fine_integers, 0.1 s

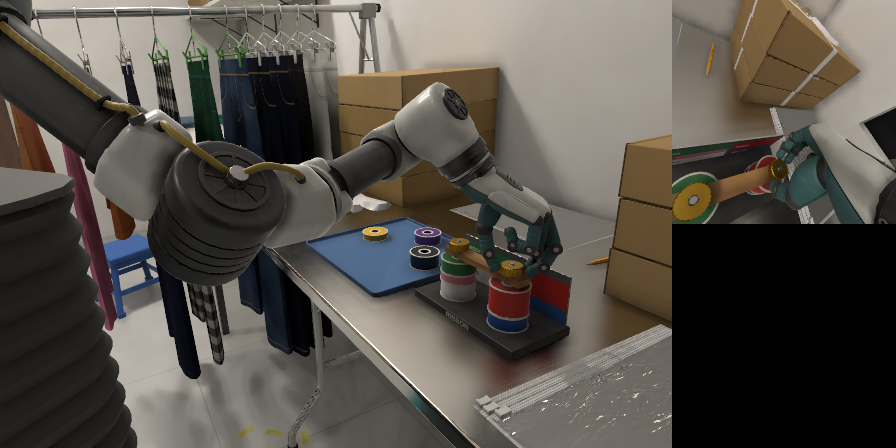R 416 -625 109, 0 0 -100, 22 -98 0, 30, tips 15 24 124, 24 69 125, 6 70 125, -10 40 66, -21 39 59. Base. Camera -191 -707 384, 81 47 -34, 48 -87 -6
41593,-62513,10937,31198,3489,-67,3015,1503,2409,12404,2352,6895,12529,582,6953,12495,-988,4000,6573,-2128,3907,5942,0,0,0

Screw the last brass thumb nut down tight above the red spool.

41644,-62336,11051,29430,10934,-46,3156,1454,2357,12396,2352,7011,12530,586,6981,12523,-980,4013,6578,-2096,3913,6023,-21,-2,0
